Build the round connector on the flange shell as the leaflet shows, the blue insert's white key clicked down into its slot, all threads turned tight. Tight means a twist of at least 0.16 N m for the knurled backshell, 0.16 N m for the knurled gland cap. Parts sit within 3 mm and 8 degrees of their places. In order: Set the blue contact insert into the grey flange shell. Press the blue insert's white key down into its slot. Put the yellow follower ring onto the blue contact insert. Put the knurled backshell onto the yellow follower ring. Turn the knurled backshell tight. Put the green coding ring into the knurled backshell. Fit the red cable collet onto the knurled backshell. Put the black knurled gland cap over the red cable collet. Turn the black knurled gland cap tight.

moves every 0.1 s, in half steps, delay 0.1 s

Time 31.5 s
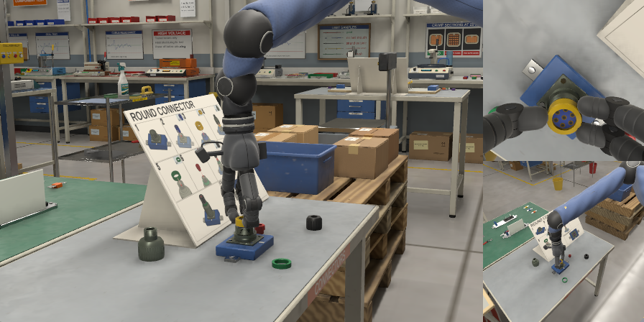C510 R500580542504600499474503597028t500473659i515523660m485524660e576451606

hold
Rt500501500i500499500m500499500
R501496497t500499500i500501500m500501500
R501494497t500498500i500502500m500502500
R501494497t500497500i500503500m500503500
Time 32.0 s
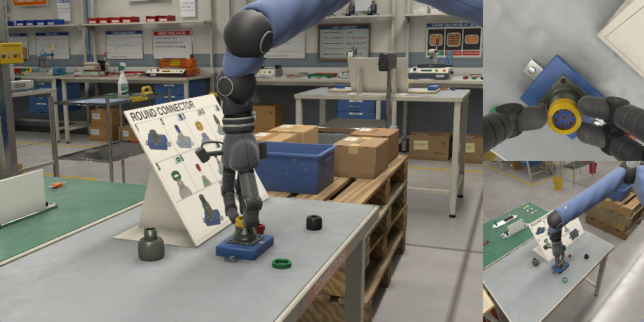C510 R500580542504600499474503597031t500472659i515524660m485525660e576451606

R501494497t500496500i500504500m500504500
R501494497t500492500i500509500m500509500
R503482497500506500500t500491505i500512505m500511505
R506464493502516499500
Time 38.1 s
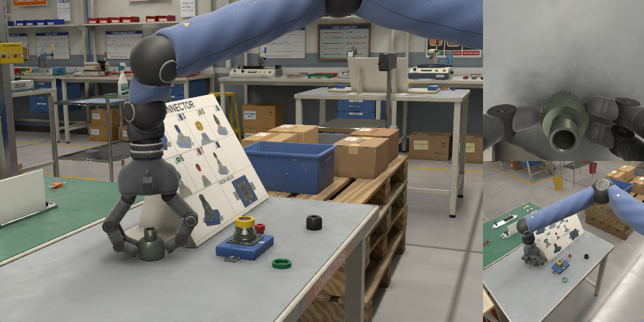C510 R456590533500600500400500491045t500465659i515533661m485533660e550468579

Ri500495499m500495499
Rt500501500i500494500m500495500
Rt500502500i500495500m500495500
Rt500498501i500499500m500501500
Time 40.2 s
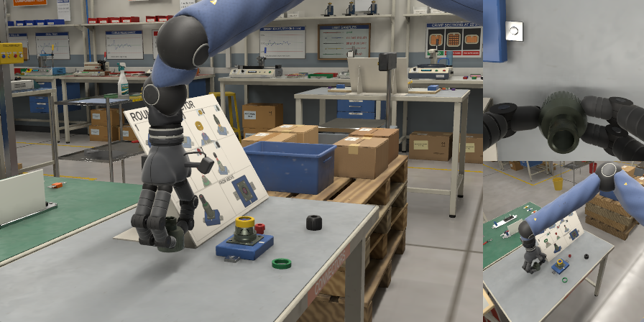C510 R469581520500600500481500402038t500467658i515527660m485528660e556445571

R526486489500430500500e511466485
R526486489500428500500e512466482
R524486490500428500500e514464481
R525486492498428501500e514466481
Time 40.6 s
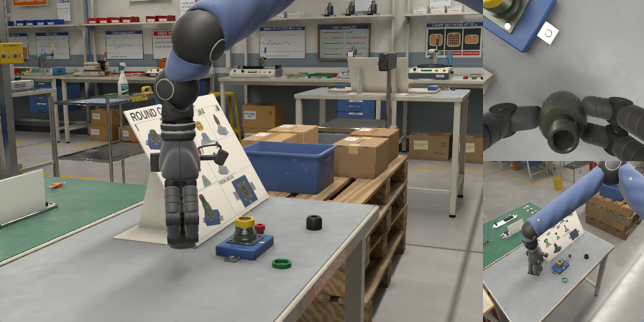C510 R474579519500600500527500404038t500467658i515527660m485528660e559436567

R525486492498430501500e514470486
R526488494500430500500e509488505
R524488496500430500500e509490507
R525488498500430500500e511484500
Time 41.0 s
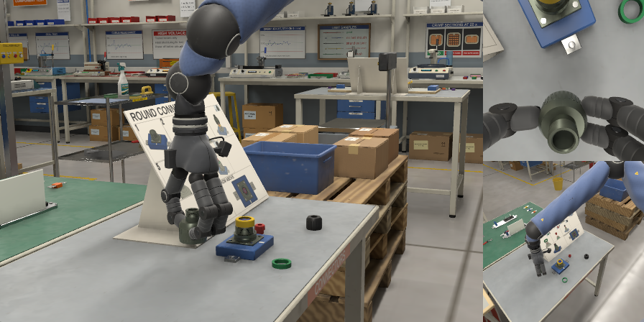C510 R480577518500600500577500436038t500467658i515527660m485528660e563430566

R524486496500430500500e511492511
R525486498500430500500e511490511
R524488501500428500500e513484501
R526488500500428500500e513492510
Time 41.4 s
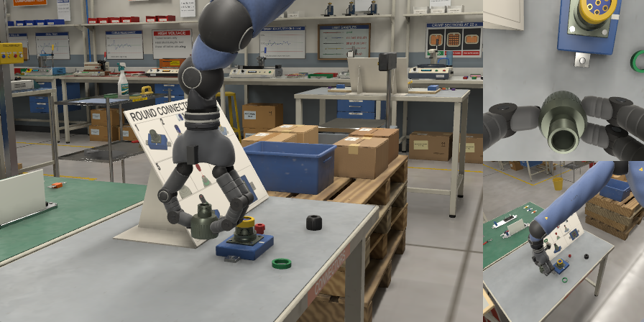C510 R485574518500600500599500484038t500467658i515527660m485528660e566426567

R524488501500430500500e513492510
R526488505499430498500e514484503
R524488505500428500500e512492514
R524488505498428501500e513492516
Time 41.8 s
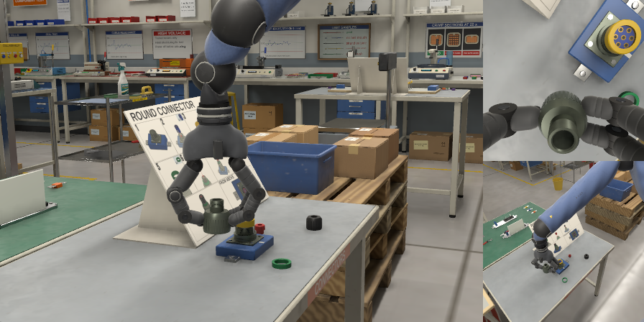C510 R490572519500600500595500530038t500467658i515527660m485528660e570423569

R525490509500430500500e516486507
R523488510500430500500e513496516
R524490512500428500500e514496518
R522490517500428500500e514498524
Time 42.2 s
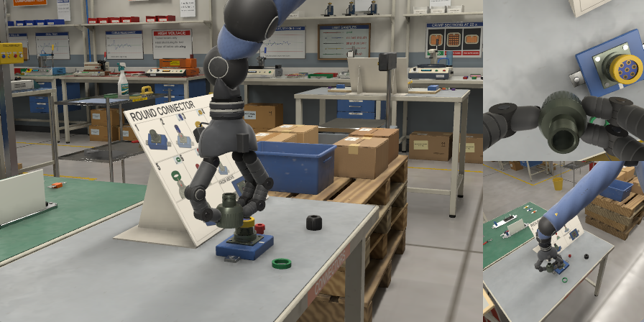C510 R495570522500600500561500579038t500467658i515527660m485528660e574421572

R523492519500428500500e515500526
R522492521500430500500e514508533
R519492525500430500500e514508533
R516494528500428500500e514502524
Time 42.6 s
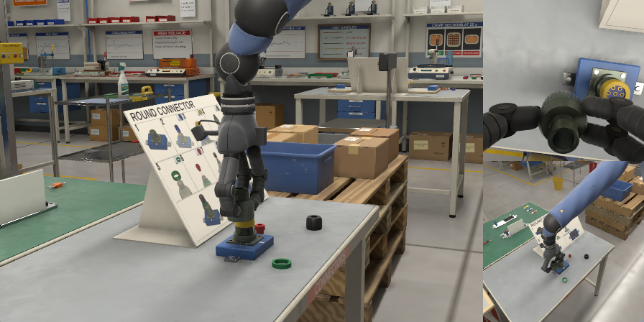C510 R499569526500600500519500598038t500467658i515527660m485528660e578421579

R513496531500428500500e513508531
R506500536500430500500e509524544
R500504543500430500500t500509497i500491496m500491496e507526543
R494506544500442500500e505516524
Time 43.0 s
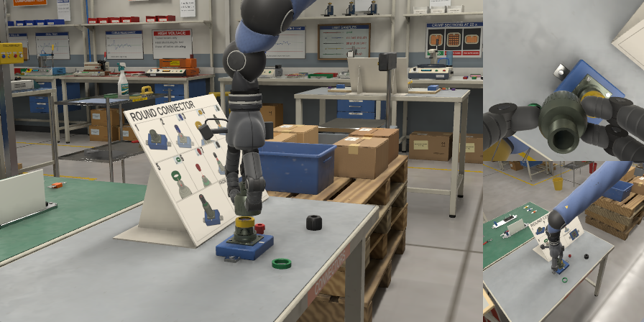C510 R501569534500600500466500594038t500467658i515527660m485528660e581423587

R491504536500466500500
R493504525502486499500
hold
hold
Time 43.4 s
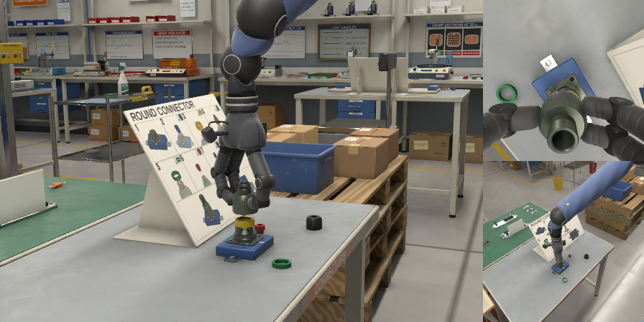C510 R500571542501600500446501584038t500467658i515527660m485527660e581424588

R501496497501500502500
hold
hold
R499500498
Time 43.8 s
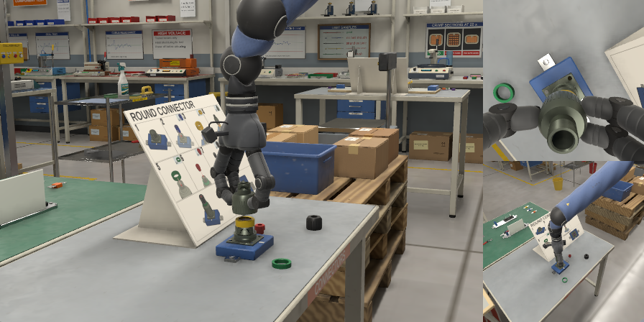C510 R500571542500600500446500584038t500467658i515527660m485527660e581424588

R500504500501500502500
R501506502
R501508502502500504500
R502508499
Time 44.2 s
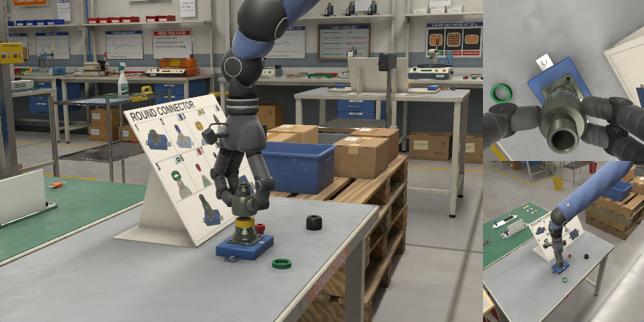C510 R500572543499600500446499584038t500467658i515527660m485527660e581424589

R501508497
R501508497
R501510497
R501508497
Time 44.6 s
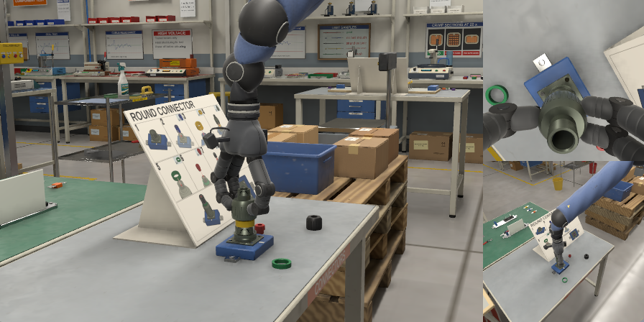C510 R500575543498600501445498584038t500467658i515527660m485527660e580426589

R501508497
R502508499
R502508499
R499506498
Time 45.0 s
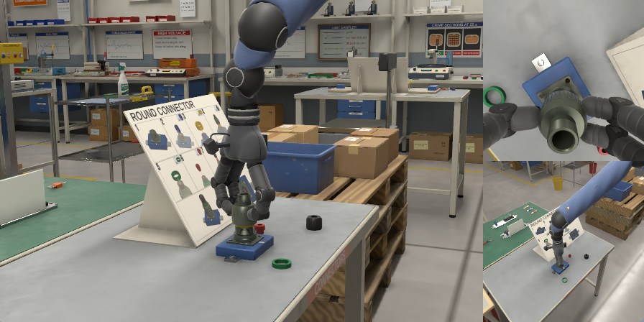C510 R500577543498600501446498584038t500467658i515527660m485527660e579427589

R499506498
R501508497
R501508497
R501508497
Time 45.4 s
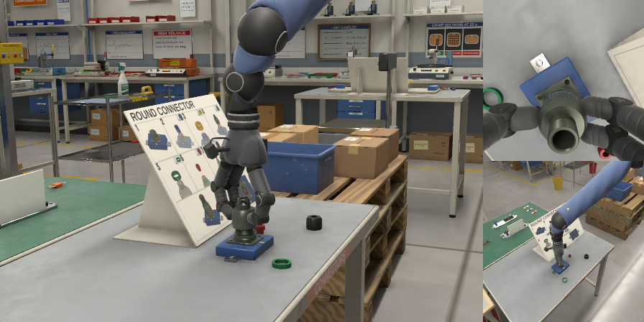C510 R500579543498600501446498584038t500467658i515527660m485527660e578429590

R501506497
R499504498
R499500498
hold
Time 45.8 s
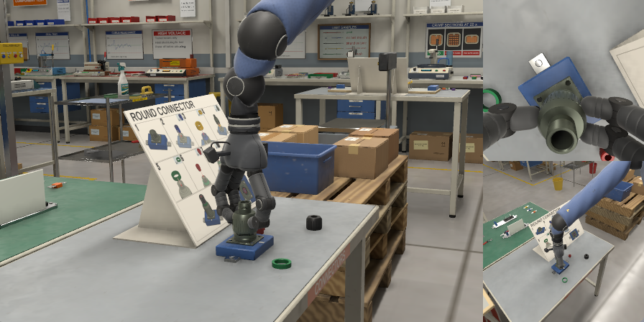C510 R500580543498600501446498584038t500466658i515526660m485527659e578429590

hold
R501500497500542500500
R501498497500584500500e494528522
R501498497500602500500
R501498497502604499500
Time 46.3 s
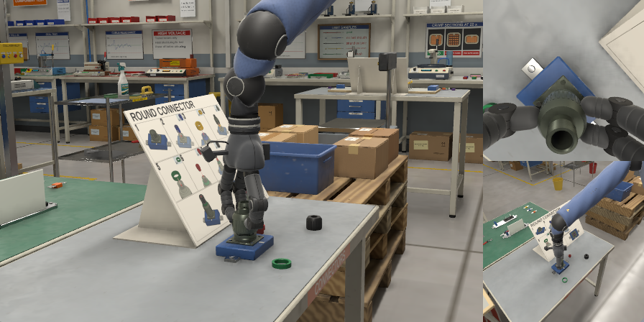C510 R500580543498600501482498598038t500466658i515526660m485527660e578433594

R500498496502604499500
R502498495502604499500e491536521
R502498495499602498500
R501498493499602498500e494536522
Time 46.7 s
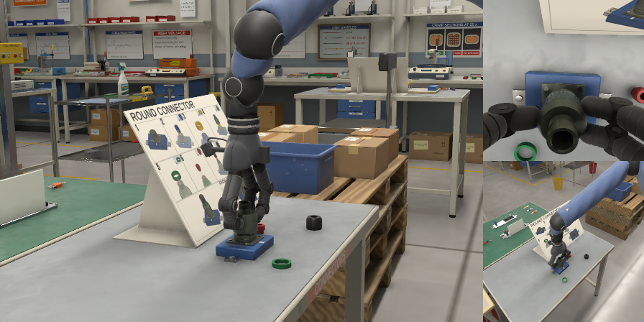C510 R500580543500600502564498577038t500466658i515527660m485527660e577441599

R501498493502602499500
R500498494502600499500
R499498492502600499500e493540520
R499498492501598497500e492538516
